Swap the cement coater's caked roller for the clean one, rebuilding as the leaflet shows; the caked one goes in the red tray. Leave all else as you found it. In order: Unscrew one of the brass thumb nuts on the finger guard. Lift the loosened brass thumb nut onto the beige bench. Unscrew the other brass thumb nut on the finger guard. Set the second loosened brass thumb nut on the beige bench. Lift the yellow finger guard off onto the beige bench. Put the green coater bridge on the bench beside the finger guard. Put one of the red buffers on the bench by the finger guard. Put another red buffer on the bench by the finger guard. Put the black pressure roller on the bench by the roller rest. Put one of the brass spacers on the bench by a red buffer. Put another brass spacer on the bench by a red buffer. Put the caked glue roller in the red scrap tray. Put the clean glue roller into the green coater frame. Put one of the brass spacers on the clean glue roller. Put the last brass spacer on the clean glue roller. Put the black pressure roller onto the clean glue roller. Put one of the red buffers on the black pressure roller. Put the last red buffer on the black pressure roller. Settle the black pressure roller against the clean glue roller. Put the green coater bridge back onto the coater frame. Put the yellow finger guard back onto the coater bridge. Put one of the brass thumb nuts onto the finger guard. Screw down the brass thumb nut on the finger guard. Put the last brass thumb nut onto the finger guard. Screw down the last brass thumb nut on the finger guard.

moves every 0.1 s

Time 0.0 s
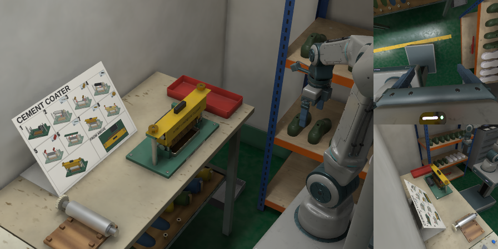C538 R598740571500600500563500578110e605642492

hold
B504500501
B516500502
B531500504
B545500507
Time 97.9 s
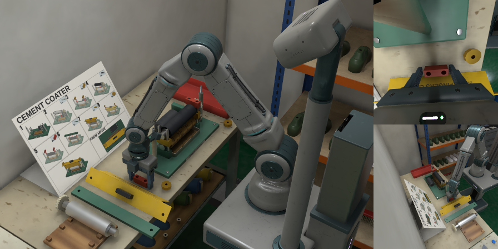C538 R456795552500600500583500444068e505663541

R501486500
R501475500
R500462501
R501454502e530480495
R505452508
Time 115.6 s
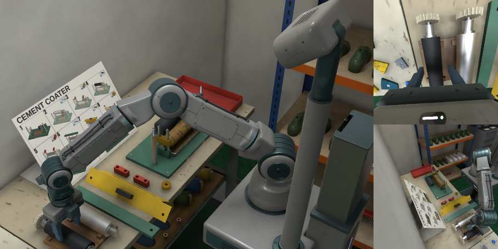C538 R407780489499600499558501581061e481685520

R518475526501512500500
R525480536501517500507
R530485543500520500500
R531488545500521499500e529472521
R531489545500520499500
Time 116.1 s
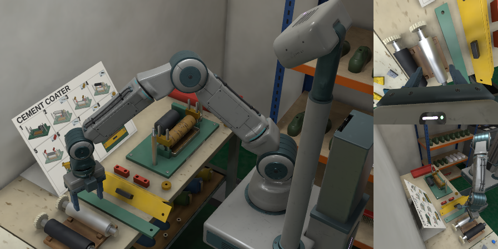C538 R420771507499600500579501561068e494669528

R531490544500520499500
R531489544500521499500
R531489545500521499500
R531490545500521500500
R531490544500521500500
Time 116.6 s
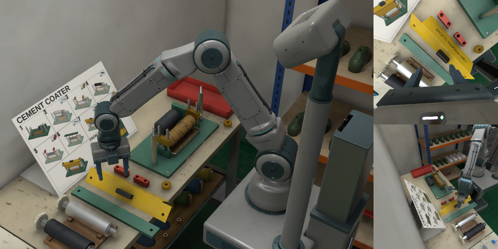C538 R439765532499600500597501523068e510658534

R531489544500520499500
R530489545500520499500
R530490545500521499500
R530490544500521500500
R531490544500520500500
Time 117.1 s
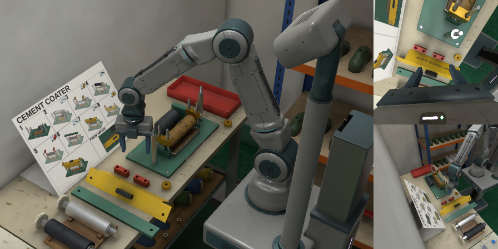C538 R455760555499600500599501486068e524651537

R531489545500520499500
R531489545500521499500
R530490544501520499500
R527492540501519500500
R523495534500516500500
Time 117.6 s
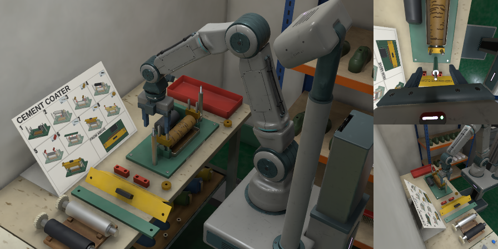C538 R471755577500600500588501452068e534648538

R517501524500511500500
R510505515500507500500
R505505507
hold
hold
hold
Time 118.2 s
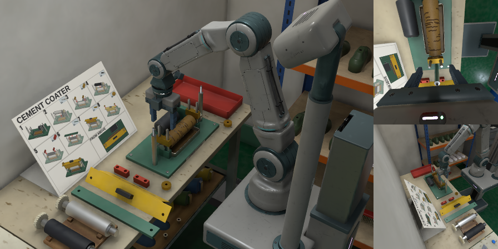C538 R475756583500600500583500444068e535648540

hold
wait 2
R499513501e495503508
R499527501500501499500e489507513
R499536501500501499500e484509515
R499536500
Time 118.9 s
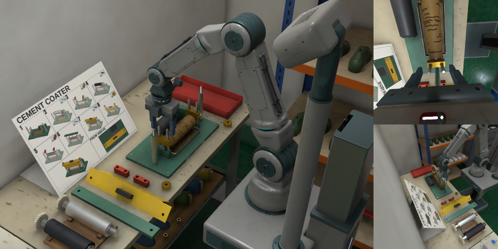C538 R475764583501600500583500444068e531651544

R500531499
R500523500
R500512500
hold
hold
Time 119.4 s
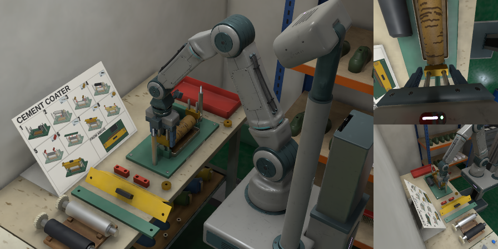C538 R475776583501600500583500444068e525654548

R500500500500500500483
hold
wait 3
R500500500500500500494
hold
hold
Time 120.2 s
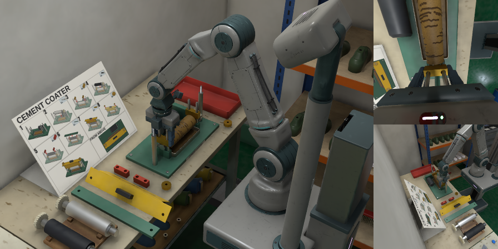C538 R475776583501600500583499444056e525654548

R500488500
R500476500
R500468500
R500466501
R500464501
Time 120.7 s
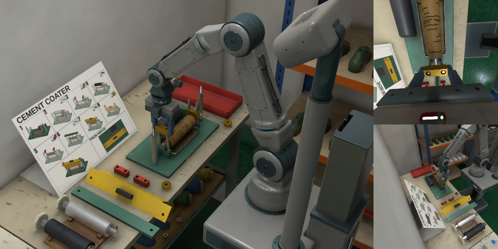C538 R475764583501600500583499444056e531650544

R499464499
R496465494
R492468486
R485475473
R480484462500500500500
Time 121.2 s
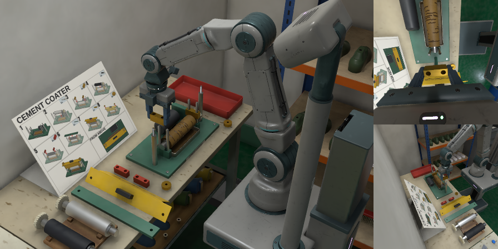C538 R470747575500600500583500444056e537646536

R477495458
R478506460500500501500
R482522468
R487534476
R493545487
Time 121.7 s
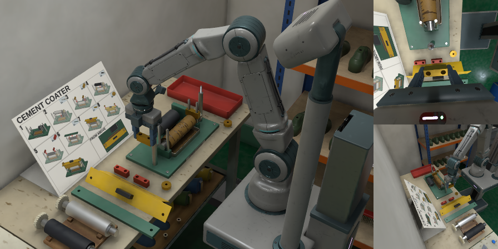C538 R460756558500600500583500444056e531648534

R497551494
R499552498
R500550500e472516516
R501543500
R501536500
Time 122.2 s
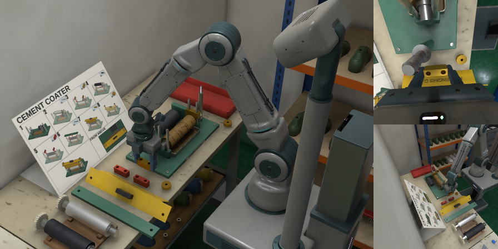C538 R460782558500600500583500444056e516656541

R500532500
R500530500
R500523500
R501515500
R501507500
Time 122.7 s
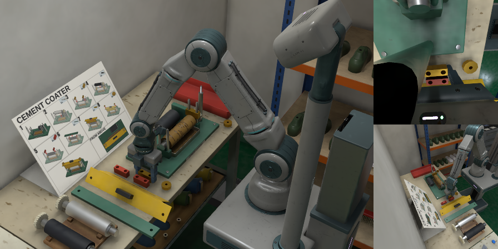C538 R460794557500600500583500444056e507662544

hold
hold
R500502500500500501512
R500501500
hold
R500497500500500500500
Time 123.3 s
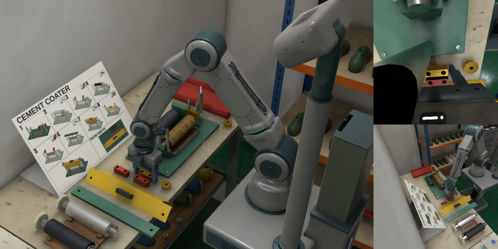C538 R460795557500600500583501444068e507662545

R500487500
R500476500
R501469500
R500466501
R500461501
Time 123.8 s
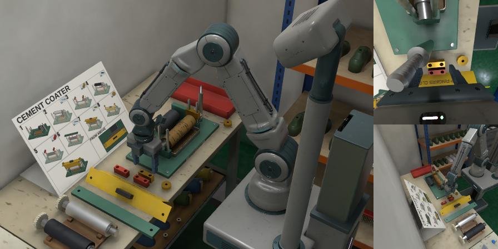C538 R460781558499600500583501444068e515656541

R501457502
R506456510
R512460520
R519467531
R524474539
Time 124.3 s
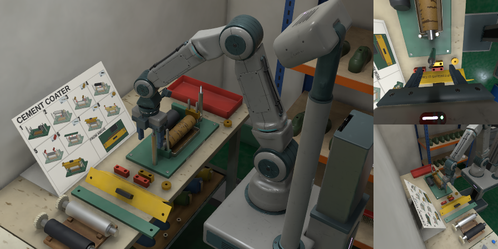C538 R466760567499600500583501444068e530649537

R527482544
R528488547
R528493547
R528495548
R529496548e508502516
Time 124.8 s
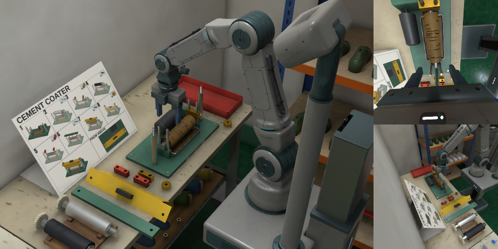C538 R480755589499600500583500444068e537648541

R529497548e507503518
R529498548e505505518
R528498547e503506519
R527499545
R525501541
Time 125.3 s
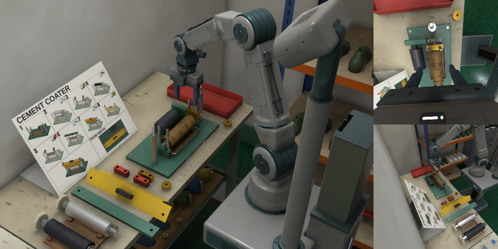C538 R497754616499600500583500444068e540650551

R519505531
R511508519
R505506508
hold
hold
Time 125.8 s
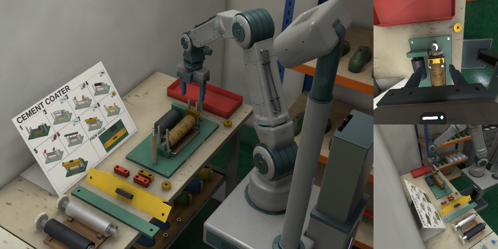C538 R502756622500600500583500444068e540652557

hold
hold
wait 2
R500513500
R501527500500500499500
R501536500
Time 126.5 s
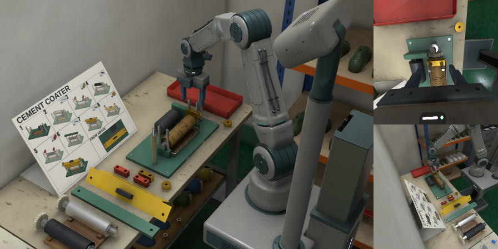C538 R502764622501600500583499444068e538654559

R500537500
R500531500
R500523500
R500512499
hold
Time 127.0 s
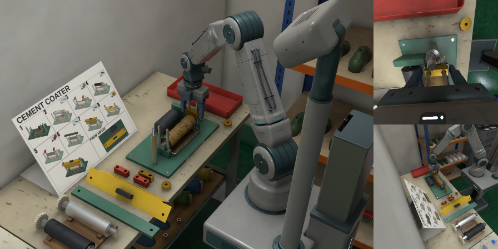C538 R502776622501600500583499444068e534658565

R500500500
R500500500500499500483
R500500500
hold
hold
hold
R500499500500500500494
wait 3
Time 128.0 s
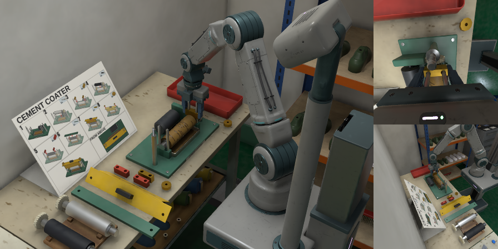C538 R502776622501600500583499444056e534658565

R500488500
R500475500
R500467500
R500465500
R500464500
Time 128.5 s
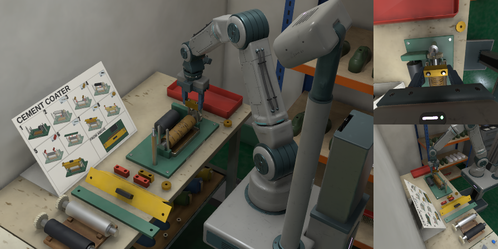C538 R502764622501600500583499444056e537654560

R499464499
R493470494
R486477487
R474487477
R465495468
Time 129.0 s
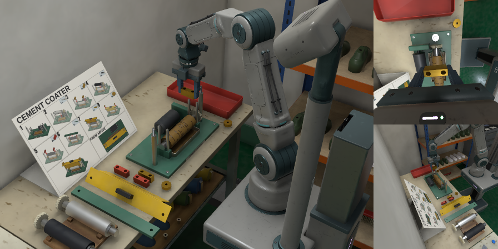C538 R498750619501600500583499444056e539650552

R460502462
R459505462
R459506462500500501500e489501494
R459507461
R460507461
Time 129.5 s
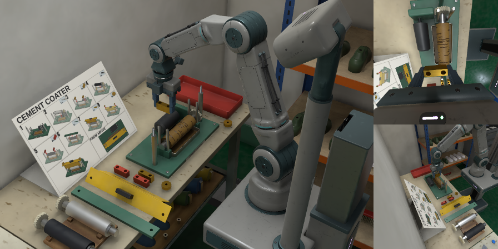C538 R474753598500600500583500444056e532651547

R459508461
R459510463
R460513463
R461518464
R464524466500500501500
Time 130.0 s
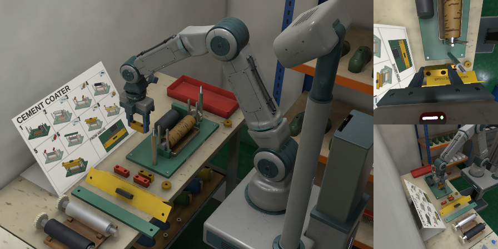C538 R452759578500600500583500444056e520655545

R471533473
R479541480
R489548489
R496551496e476522512
R500546500
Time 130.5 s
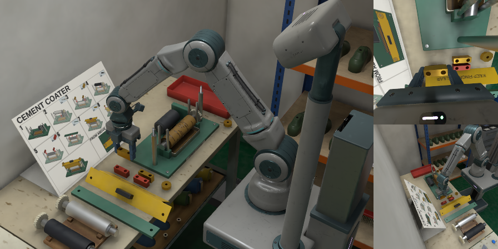C538 R442782569500600500583500444056e505665547

R501538501
R501526500
R501516500
R501507500
hold
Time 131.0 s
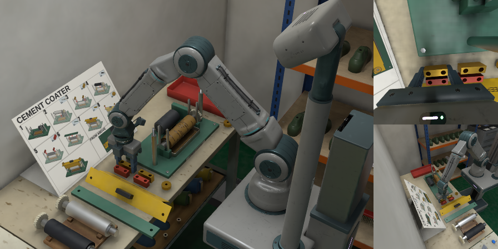C538 R442794570500600500583500444056e499671550

hold
R500502500500500500512
R500501500
hold
R500496500
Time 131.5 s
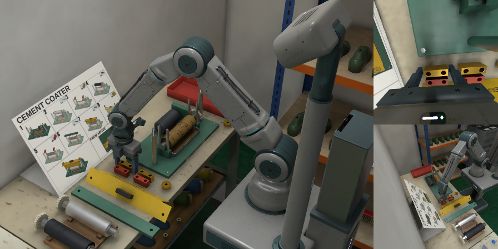C538 R442795570500600500583500444068e499671550

R500486500
R500474500
R501460500
R501451501
R500445501
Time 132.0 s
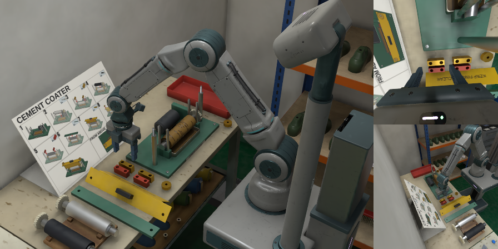C538 R443776570499600500583501444068e507664547

R500444500
R502446502
R507450505500500500493
R517460512
R528471518
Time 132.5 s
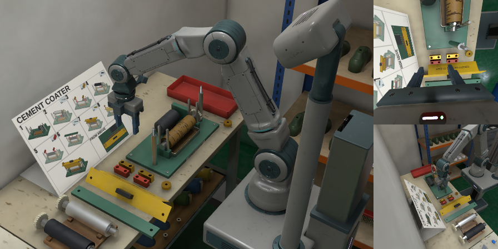C538 R447751573499600500583501444061e519654541

R538484525500500499500
R544494529
R546503531
R546509530e521494507
R543517529
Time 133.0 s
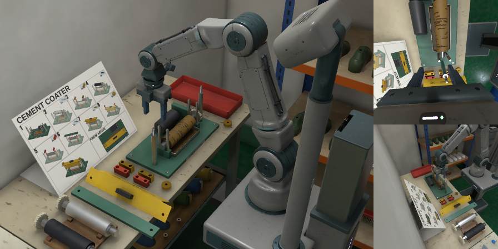C538 R471751587500600500583500444061e533649542

R541524527
R533533522
R524537516
R513534509
R505524503
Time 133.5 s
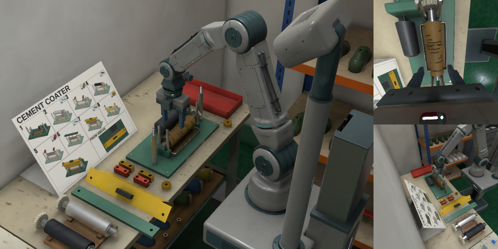C538 R484767596500600500583500444061e533651549

R502512500
R501504500
hold
hold
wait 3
R505507509
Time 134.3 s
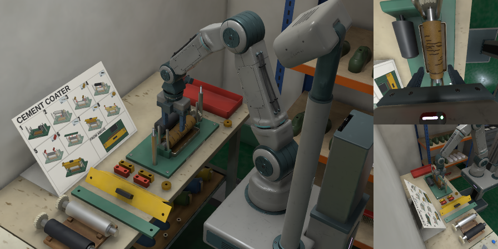C538 R484769596500600500583500444061e532652550

R510514518
R511522520499501500500
R508526514
R505525508
R502520503
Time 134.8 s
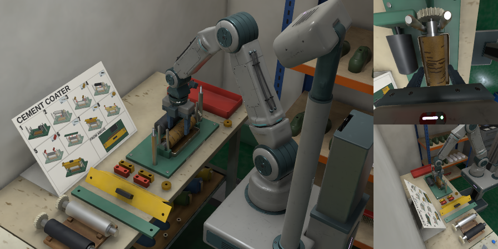C538 R489780603500600500583500444061e529657559

R501511500
hold
hold
R500500500500500500474
hold
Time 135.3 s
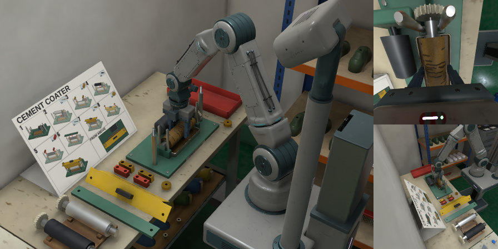C538 R489783603500600500583500444047e527658560

hold
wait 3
R499488500
R499475500
R500464501
R500462501
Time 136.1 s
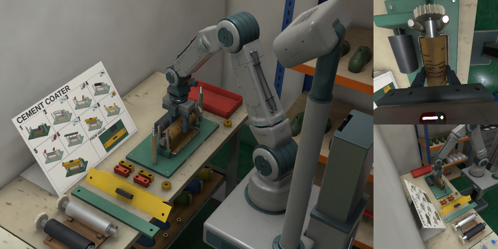C538 R489777603500600499583499444047e530655556

R500460501
R499459501
R499459500
R500459502501499500500
R503458507501496500500
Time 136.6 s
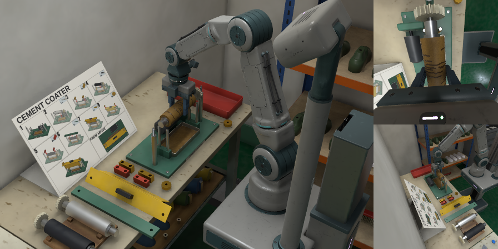C538 R489758603500600499583500444047e537649547

R505459514500491500500
R510466528500483500500
R514476540500475500500
R518487548500470500500
R519494551500468500500e503512531
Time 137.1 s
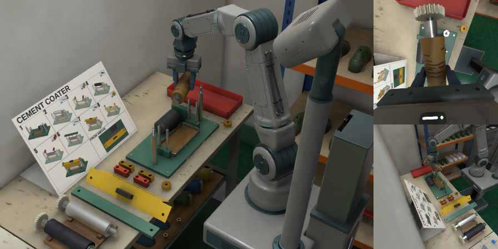C538 R495741619500600499597500477047e541650551

R519499552501467500500
R519503552501467500500
R519506552501467500500
R519508552501467500500
R519511551501467501500
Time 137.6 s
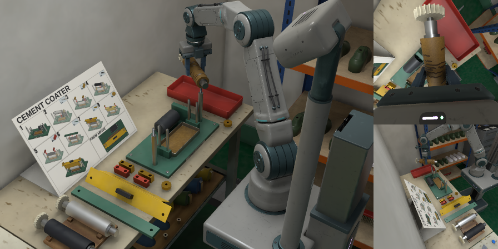C538 R506744647501600500593499537047e542659571

R519514550501467501500
R518520548501469500500
R516527544501472500500
R511536534501478500500
R508543523501485500500
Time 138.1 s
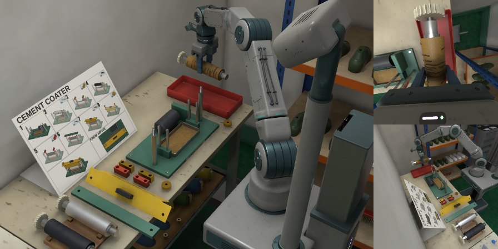C538 R515758670500600500562500579047e546676590

R503547511500492500500
R500546503
R499536499
R499524498
R499510498
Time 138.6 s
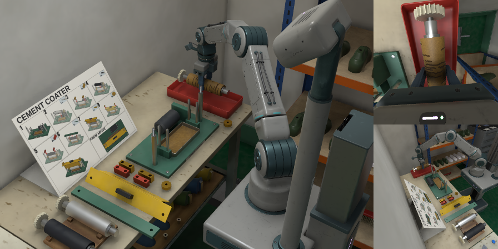C538 R516780673500600500556500583047e545686598

hold
hold
hold
hold
hold
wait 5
